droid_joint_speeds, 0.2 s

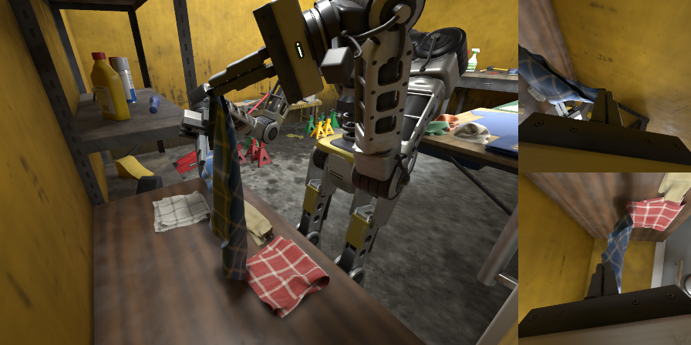R joints 32 -1 -14 94 50 -79 -64, 532 28 1045, 35 81 -48, -91 18 -36, 2. L joints 46 10 11 111 46 -98 -101, 550 198 1224, 75 -54 -39, 38 -13 92, 2. Torso joints 483. Base. Camera 685 517 1269, -45 -76 -46, -85 52 -2

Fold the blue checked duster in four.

[0.02, 0.14, -0.20, 0.45, -0.53, -0.12, 0.31, 1.00, -0.13, 0.02, -0.05, 0.21, -0.23, -0.05, 0.23, 0.98, 0.000, 0.000, 0.000, 0.00]
